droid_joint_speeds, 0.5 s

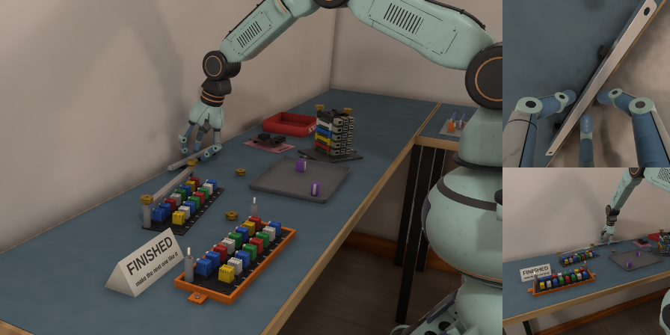R joints 3 53 71 2 32 -5, 673 -33 24, 28 0 -96, 96 0 28, 34, tips 0 -25 147, 22 13 146, -22 13 146. Torso joints 275. Base. Camera -42 1105 465, 41 -85 -34, -89 -45 5

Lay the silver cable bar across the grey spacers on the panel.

[0.00, 0.00, 0.00, 0.00, 0.00, 0.00, 0.83, 0.000, 0.014, 0.000, -0.009, -0.006, 0.001, 0.008, -0.005, 0.000, 0.000, 0.000, 0.000, 0.000]
